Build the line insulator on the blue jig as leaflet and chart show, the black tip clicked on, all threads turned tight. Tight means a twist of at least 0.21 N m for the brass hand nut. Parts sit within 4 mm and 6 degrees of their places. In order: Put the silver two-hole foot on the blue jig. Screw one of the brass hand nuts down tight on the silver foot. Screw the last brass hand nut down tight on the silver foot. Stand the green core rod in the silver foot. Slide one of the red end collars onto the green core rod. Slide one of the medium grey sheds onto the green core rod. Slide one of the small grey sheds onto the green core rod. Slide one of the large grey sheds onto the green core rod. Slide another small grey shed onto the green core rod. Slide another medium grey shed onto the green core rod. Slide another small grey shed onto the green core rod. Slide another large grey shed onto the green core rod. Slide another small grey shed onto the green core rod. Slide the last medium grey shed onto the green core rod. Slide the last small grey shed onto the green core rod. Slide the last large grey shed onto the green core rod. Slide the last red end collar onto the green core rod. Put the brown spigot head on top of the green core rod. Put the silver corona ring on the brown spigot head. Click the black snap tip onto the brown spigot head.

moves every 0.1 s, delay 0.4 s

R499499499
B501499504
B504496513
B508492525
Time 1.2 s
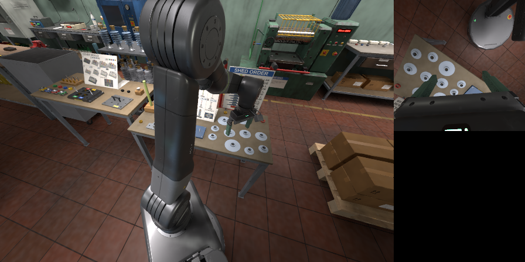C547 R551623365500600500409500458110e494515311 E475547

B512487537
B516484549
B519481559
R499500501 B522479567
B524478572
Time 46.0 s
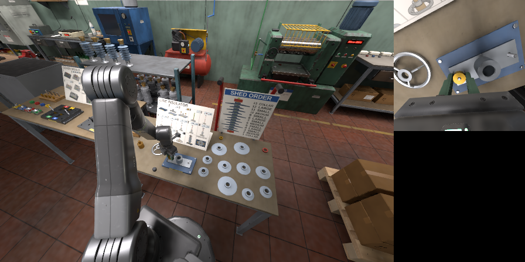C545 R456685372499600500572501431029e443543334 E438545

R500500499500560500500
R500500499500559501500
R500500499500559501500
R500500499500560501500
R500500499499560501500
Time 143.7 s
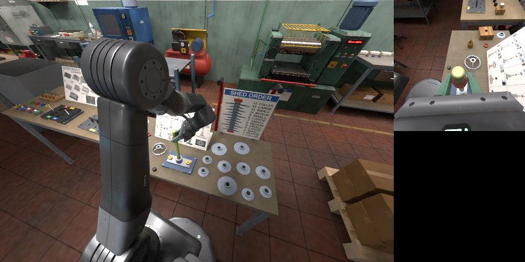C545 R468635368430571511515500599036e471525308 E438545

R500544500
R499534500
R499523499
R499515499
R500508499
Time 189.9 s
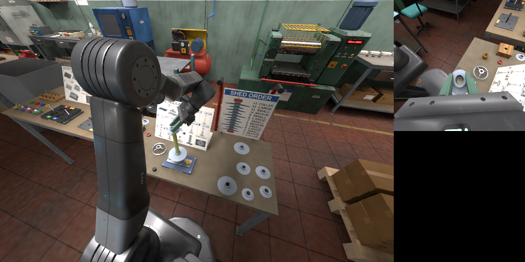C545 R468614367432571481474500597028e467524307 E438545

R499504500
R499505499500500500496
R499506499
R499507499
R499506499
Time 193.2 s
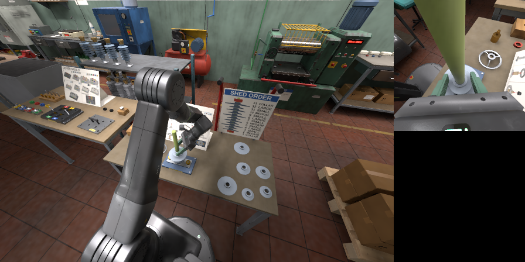C545 R469658366432571481474501597052e476543329 E438545

R557503489500467500500
R557506486500466500500
R557507485500466500500
R558507485500466500500
R559507486500466500500
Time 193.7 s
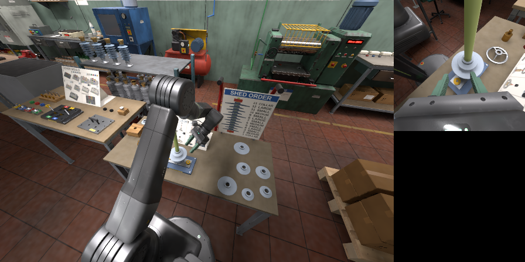C545 R490655367440571463448500585052e483550333 E438545

R559507487500466499500
R560507489500466499500
R562508491500465499500
R562511492500465499500
R561513494500466499500
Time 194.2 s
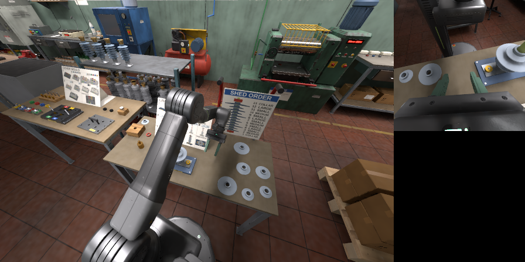C545 R521658360472571435408499540052e490563340 E438545

R559518495500467500500
R554522496500468500500
R542525497500473499500
R528526499500479499500
R515522500501486499500
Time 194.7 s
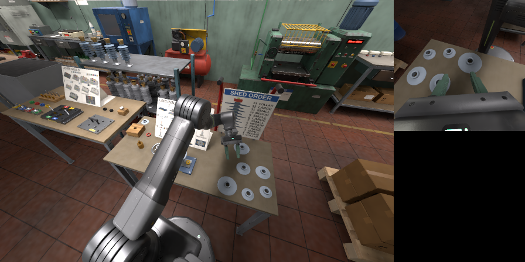C545 R554664356515571431402500479052e496569340 E438545

R506515500501491500500
R501509500501495500500
R500505500
R499502500
hold
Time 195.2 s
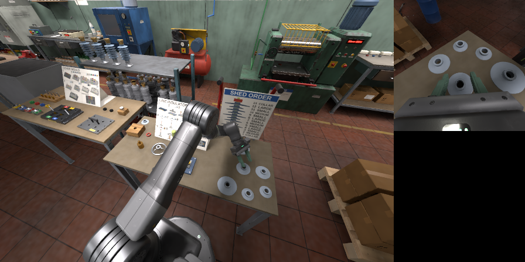C545 R574676355542570443420499441052e502574339 E438545

hold
hold
hold
hold
hold
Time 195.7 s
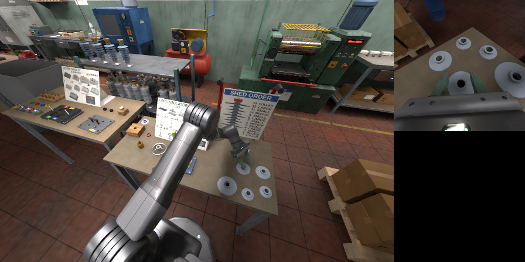C545 R575679355544571445422500437052e503575339 E438545

R498504499
R498509499
R497515500
R498517500
R498515499
R499510499
R499506500
R499504500
hold
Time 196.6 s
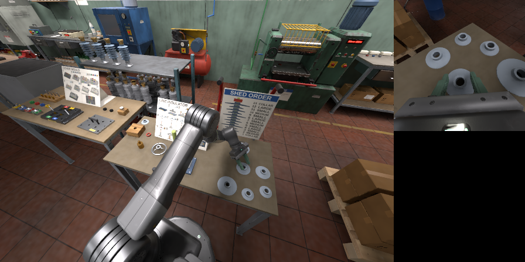C545 R574685355544571445422500437052e504579340 E438545

hold
R499498500500500499477
hold
hold
hold
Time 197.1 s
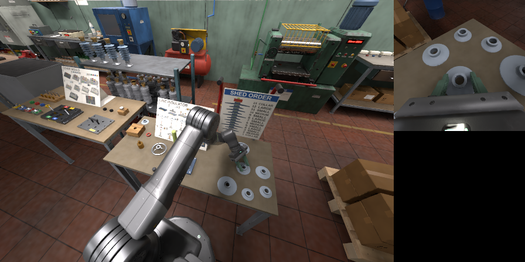C545 R574689355544571445422500437052e504582341 E438545

hold
hold
R499500499500500500493
hold
R499500499500500500504
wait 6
R499494499
R498486499
R496472500
R492461501
R481453502499499500500
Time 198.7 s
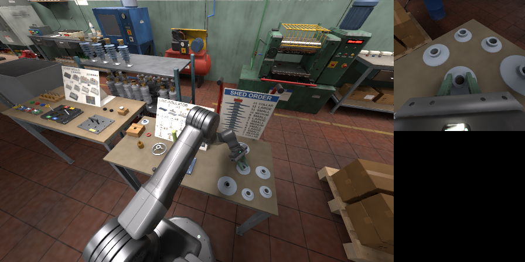C545 R574689355545570445422500437034e504582341 E438545

R469450502
R460451503
R455454504
R453457504499499499500
R452458504
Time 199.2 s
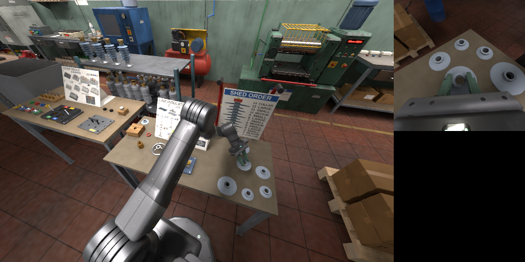C545 R570673355545570445423500436034e499569338 E438545

R451457504
R452457505499499500500
R452457505
R452457504500499500500
R453457505500499500500
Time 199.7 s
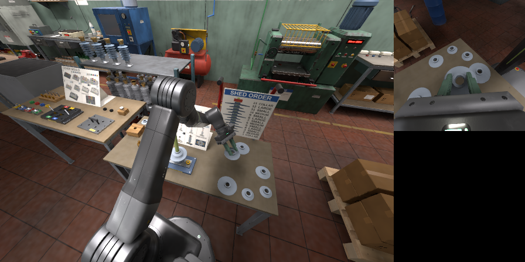C545 R550651357547570446424500435034e481548332 E438545

R453458505500498501500
R451459505
R449461504500499500500
R447466505500499500500
R444471506500499501500
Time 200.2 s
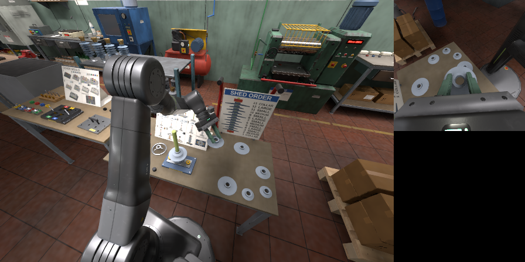C545 R522626360549569447426501433034e464533322 E438545

R442479506500499501500
R442489506500499501500
R451503505500499500500
R463514503
R479517501
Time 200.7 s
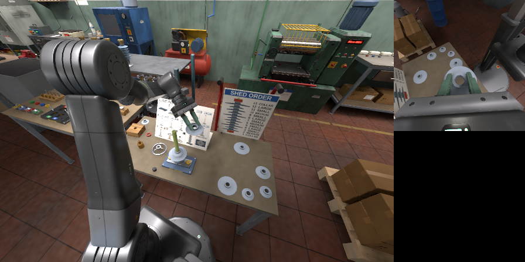C545 R495607363550570449428500430034e449525313 E438545

R490514500500500501500
R497509500
R499505500
hold
hold
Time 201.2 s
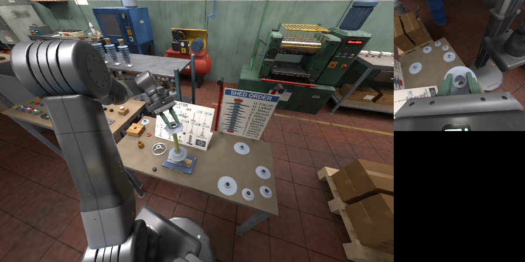C545 R473609365551570450429500429034e440526313 E438545

hold
hold
hold
R501499498
hold
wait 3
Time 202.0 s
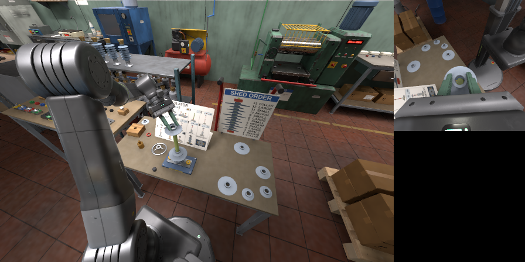C545 R472612366550570450429500429034e439527314 E438545

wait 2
R500502498501500500500
R500506498
R500507498
R500506499
R500506499
R500507499
R500509499
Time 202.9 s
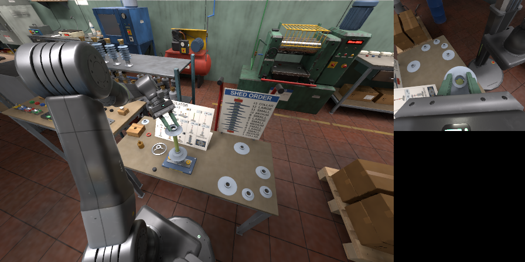C545 R472613365550571450429500429034e439527314 E438545

R500509499
R500507499
R500503499
R500501499
hold
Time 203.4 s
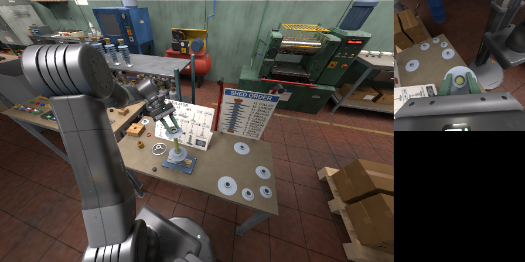C545 R472617365550571450429500429034e439528316 E438545

hold
hold
R500505499
R500512499
R500525499
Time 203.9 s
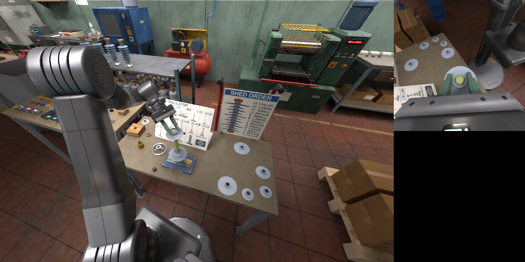C545 R472619365550571450429500429034e439529317 E438545

R500536499
R501545499
R501549499
R501545499
R500537499
R500526499
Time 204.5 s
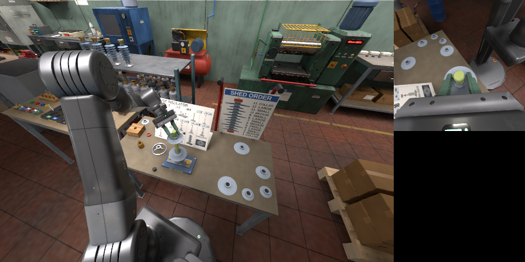C545 R472630365550570450429500429034e438532322 E438545

R500517499
R501509499
R501504499501500500518
R500501499
hold
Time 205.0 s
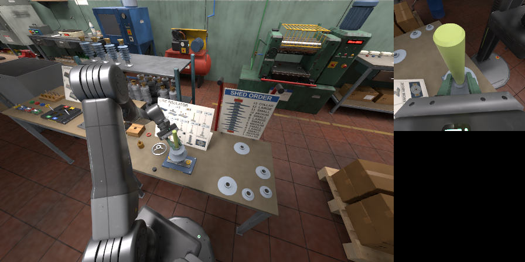C545 R473651365550570450429500429034e437542333 E438545

hold
hold
hold
hold
hold
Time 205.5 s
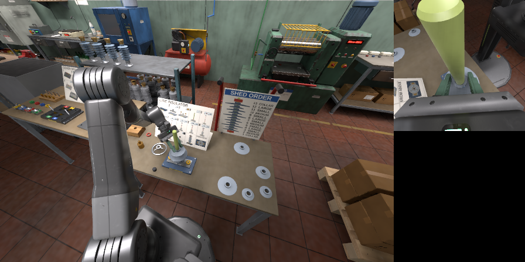C545 R473654365550571451429501429050e437544334 E438545

R496497503
R491494508
R486491517
R485487524500501500500
R495485530500504500500
R511485530500507500500
R531489522500509501500
R546493511500509501500
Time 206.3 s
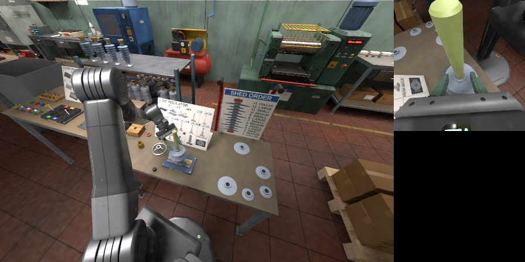C545 R469652370550571451429501429052e435544335 E438545

R556497496500507500500
R559501483500505499500
R558504473
R555506467500501500500
R552508463
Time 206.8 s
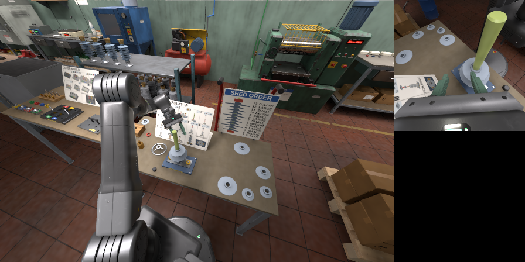C545 R479646382543571444421500439052e443551341 E438545

R550509460500498500500
R548510458501497499500
R547511457501497499500
R546512457500496500500
R546512457500496500500
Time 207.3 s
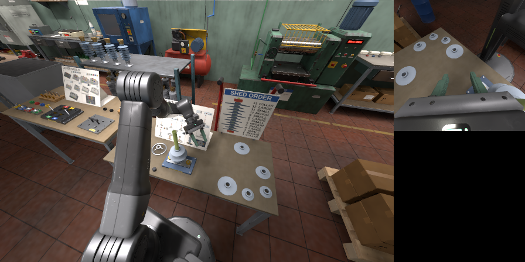C545 R509649369540571442418500443052e461547338 E438545

R545513457500495499500
R545515457500495499500
R545517458500495500500
R545519459500495500500
R544522462500495499500
